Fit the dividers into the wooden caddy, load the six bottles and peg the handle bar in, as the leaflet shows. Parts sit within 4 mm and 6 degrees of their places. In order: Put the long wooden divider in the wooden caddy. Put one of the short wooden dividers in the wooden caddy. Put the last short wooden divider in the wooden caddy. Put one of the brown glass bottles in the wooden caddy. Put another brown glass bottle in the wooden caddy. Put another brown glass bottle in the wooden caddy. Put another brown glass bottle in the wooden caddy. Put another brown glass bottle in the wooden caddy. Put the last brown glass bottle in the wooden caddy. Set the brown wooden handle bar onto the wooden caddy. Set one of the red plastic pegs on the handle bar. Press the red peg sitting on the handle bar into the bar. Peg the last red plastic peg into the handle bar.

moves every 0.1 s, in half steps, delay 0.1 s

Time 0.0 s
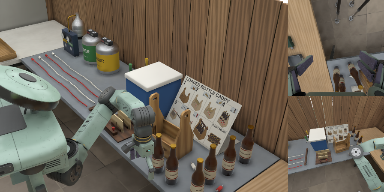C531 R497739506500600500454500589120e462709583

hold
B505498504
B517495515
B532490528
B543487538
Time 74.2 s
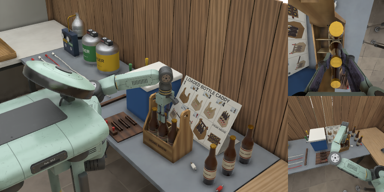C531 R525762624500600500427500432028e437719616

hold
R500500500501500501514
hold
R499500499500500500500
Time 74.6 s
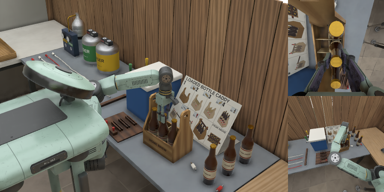C531 R525762624500600500427500432032e437719616

hold
R500500500
hold
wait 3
R500480500
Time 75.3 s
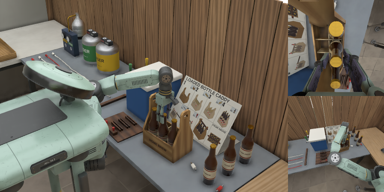C531 R525762623500600500427500432042e437719616

R500460500500500500510
R501448499
R504442496
R514438486
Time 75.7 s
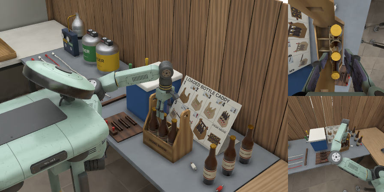C531 R525753623500600500427500432052e438716615

R527434470
R540436455
R548440444
R558450434
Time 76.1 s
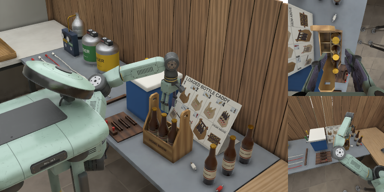C531 R532738616500600500427500432052e446708612

R565462429501502499500
R568480427
R567494425
R567502425
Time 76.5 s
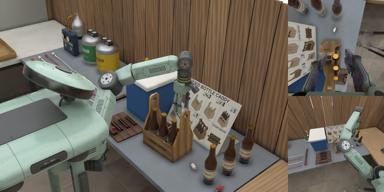C531 R546731600500600501426500433052e460702607

R568508424
R568514424
R568520424
R565526424
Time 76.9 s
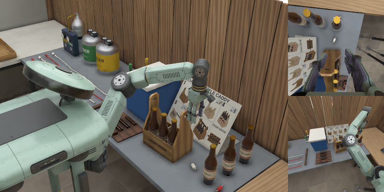C531 R561734583500600501426500432052e475701601

R561532428
R557542435
R551550444
R534550460
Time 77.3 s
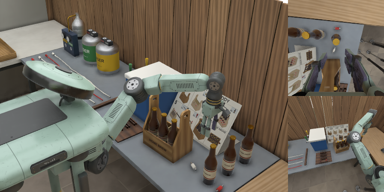C531 R574742568500600501426500433052e490704594

R518542479
R507526493
R501508499
R500500500499502501500
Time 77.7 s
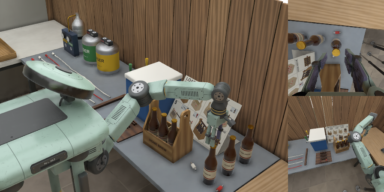C531 R578749564500600501426501432052e495707593

hold
R500500500500500500500
hold
R499502499
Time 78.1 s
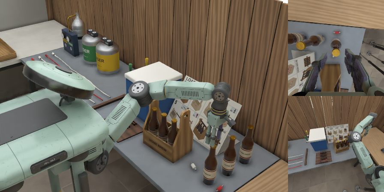C531 R578749563500600500426500433052e495708593

R500520500
R499538501
R499546501
R500546500
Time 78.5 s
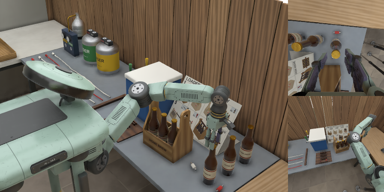C531 R578755563500600500426500433052e495709594

R500542500
R500538500
R500522500
R500508500
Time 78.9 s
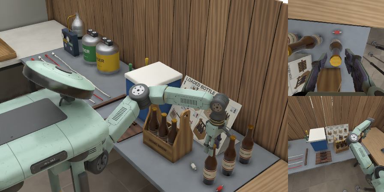C531 R578764563500600500426500433052e495713596

hold
R500500500500500500460
R500500500500500500460
R500500500500500500460
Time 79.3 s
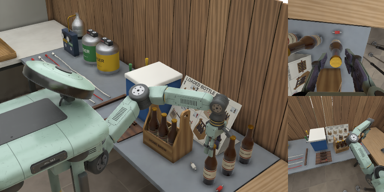C531 R578764563500600500426500433051e495714596

R500500500500500500460
R500500500500500500460
hold
hold
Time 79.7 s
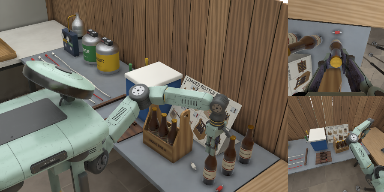C531 R578764563500600500426500433028e495714596

hold
hold
hold
hold
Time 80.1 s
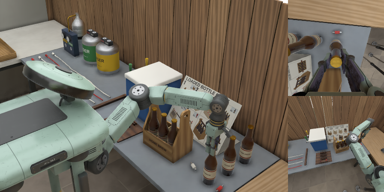C531 R578764563500600500426500433028e495714596

hold
R500480500
R500464503
R506460517
R513462538500498500500
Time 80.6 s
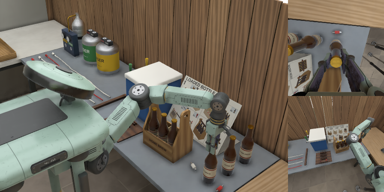C531 R578761564499600500426500433028e495713596

R523462562500494500500
R528462582500494497500
R531464596500494497500
R528466602501494499500
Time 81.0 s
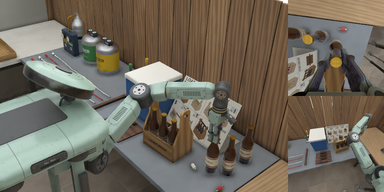C531 R583753576499600500428499431028e496711594

R517474602501496499500
R507480606501498499500
R491488610
R479498606501502499500
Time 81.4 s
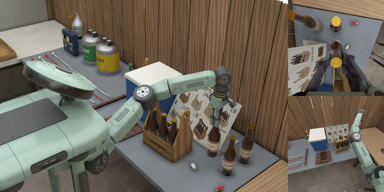C531 R587748599500600499430499428028e501712591

R463508602503504500500
R450512600503506500500
R442510595500508500500
R439500586500508500500
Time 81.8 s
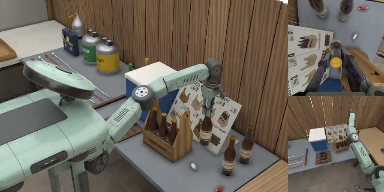C531 R579750622500600500428500430028e497714595

R435478573500506500500
R435454554
R441430528
R442412510
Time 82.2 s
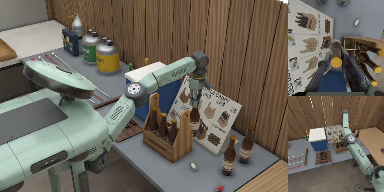C531 R565746638500600500425500434028e488713601

R439410501
R432422503500498500500
R422450510500496500500
R417480518
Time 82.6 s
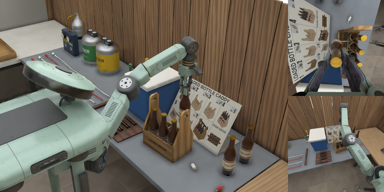C531 R551728640500600500426500433028e479704601

R412508525
R414528530e402502527
R432538525
R456534515
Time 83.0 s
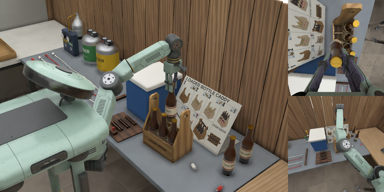C531 R533729645501600500426501432028e458703607

R480520506
R493504501
hold
hold
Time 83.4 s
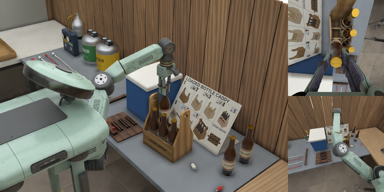C531 R527735647500600500426500432028e451704609

R497506503
R496518507
R496524507
R497526503
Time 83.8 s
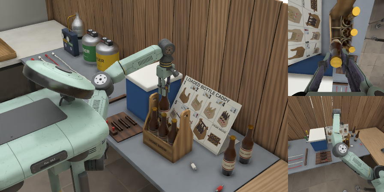C531 R526737648500600500426500432028e450706610

R497526500
R497528500
R500538500
R500548500
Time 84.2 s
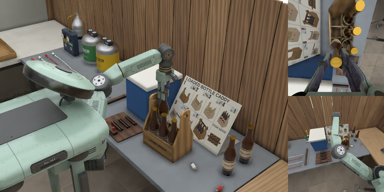C531 R526743649500600500426500432028e448709612

R499554499
R499550499
R500538500
R500526500
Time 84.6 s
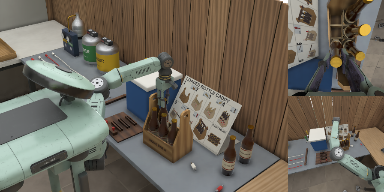C531 R526756649500600500426500432028e445714614

R500520500
R499516499
R499508499
hold
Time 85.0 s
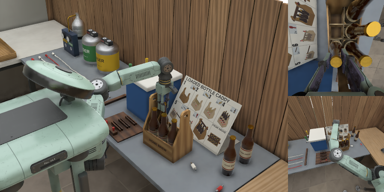C531 R526762649500600500426500432028e444716615

hold
R500502500501500501514
hold
hold
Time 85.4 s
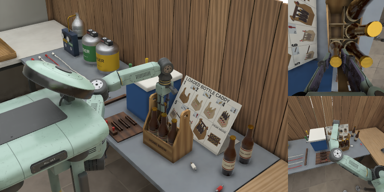C531 R526762649500600501426500432032e444716615

hold
hold
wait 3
R500478500
R500456500500500500510
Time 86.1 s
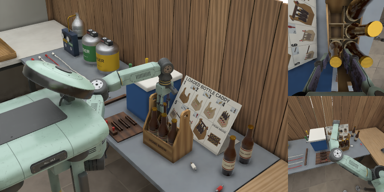C531 R526762649500600501426500432042e444716615

R500444497
R501442493
R507440473
R514440449
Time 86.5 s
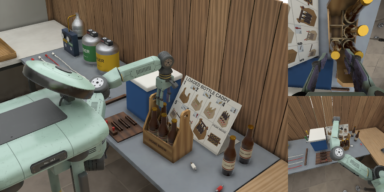C531 R526753648500600501426500432051e446712613

R521444425500502500500
R526448410
R526458404500502500500
R527468400499502499500
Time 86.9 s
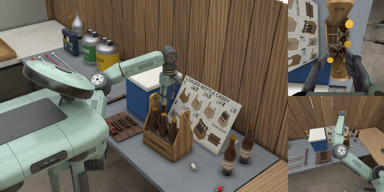C531 R530738633500600501426501433052e447704610

R530478397499502499500e518496496
R531488395499504499500e527502499
R531496395
R530500397500502500500
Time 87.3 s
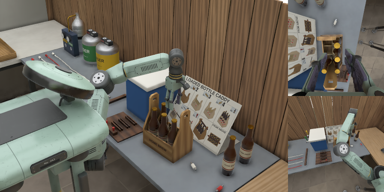C531 R537733610501600501424502435052e451702608

R531508395500504500500e545512500
R533514397e552520502
R533522400497504500500
R531526398
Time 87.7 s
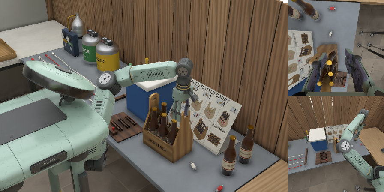C531 R544735588501600502423502436052e460702607

R531530398499502501500e561512490
R533532400499502501500e572526490
R534532404497504500500
R533532402
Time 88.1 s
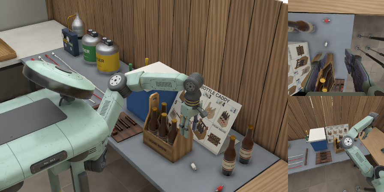C531 R551741565500600501422501438052e473704604

R528526415
R523520438500502500500
R513512467
R504504490
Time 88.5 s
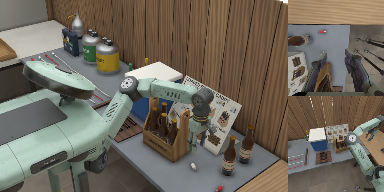C531 R557747547500600501421500439052e485705598

hold
hold
hold
hold
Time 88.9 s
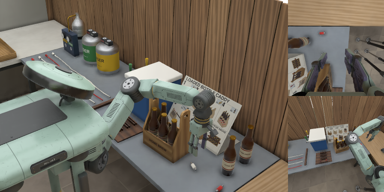C531 R557747546500600501420500439052e486705597

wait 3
B503498503
B511494512
R501502501 B523488524
B535483536
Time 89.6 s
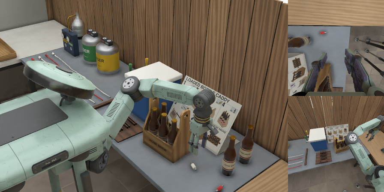C531 R558747548500600501421501438052e487705599

R503504503499500501500 B545478545
B552475552
B554474554
B554475554
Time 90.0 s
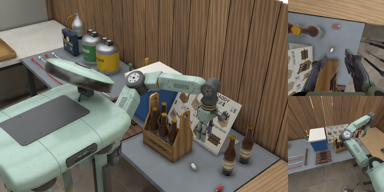C531 R570748574500600500430500429052e492705614

B551476552
B544479546
B536482537
B524488524
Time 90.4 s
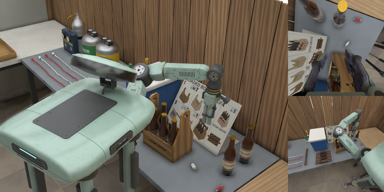C531 R580748606499600500442500418052e496705634

B512494512
hold
hold
hold
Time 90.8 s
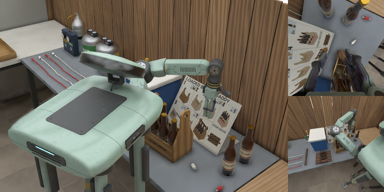C531 R582748616499600500446499416052e497705640

hold
hold
hold
R513494479e525516503
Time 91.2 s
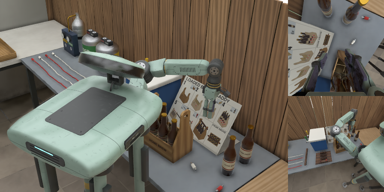C531 R582748616499600500446500416052e497705640

R528486455e550518496
R543482432
R550478417
R554480410
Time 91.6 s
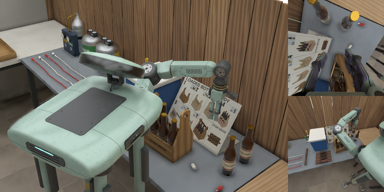C531 R589744604499600500446500416052e506707638

R557486410
R555502414e578508462
R547518422e574528472
R534534446e550530485
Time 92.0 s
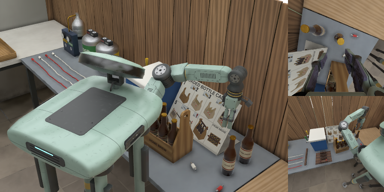C531 R601743585499600500446500416052e523704629

R520540472
R507526487
hold
hold
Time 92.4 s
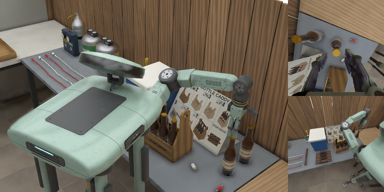C531 R605749579499600500446500416052e531709626

hold
hold
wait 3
R497518500
R496538499
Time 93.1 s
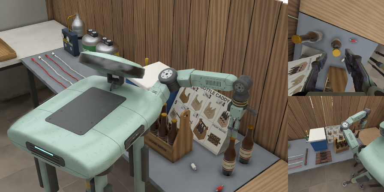C531 R605749579499600500446500416052e531709626

R497548500
R499548499
R500542500
R500538500
